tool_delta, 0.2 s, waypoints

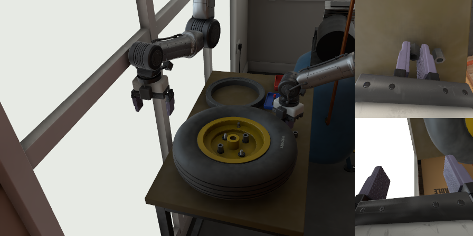R -127 585 870, 0 100 0, 94 0 -33, 94. L 327 809 1014, 0 100 0, 60 0 -80, 16. Camera 837, -6 59 81, 100 10 0

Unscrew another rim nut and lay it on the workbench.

R500500500 L500500505500500500484
